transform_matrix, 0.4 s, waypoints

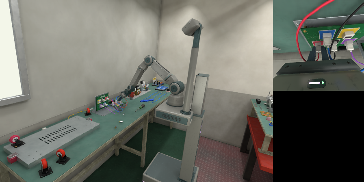R 696 8 45, 67 -2 -74, 1 100 -2, 18. Base. Camera -299 1440 658, 46 -84 -28, -87 -49 6
matrix: -0.741 0.008 0.671 0.696 -0.009 1.000 -0.021 0.008 -0.671 -0.022 -0.741 0.045; gripper: 0.018
base: 0.000 0.000 0.000

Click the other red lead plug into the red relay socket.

matrix: -0.767 -0.004 0.642 0.697 -0.014 1.000 -0.010 0.009 -0.642 -0.017 -0.767 0.041; gripper: 0.000
base: 0.000 0.000 0.001
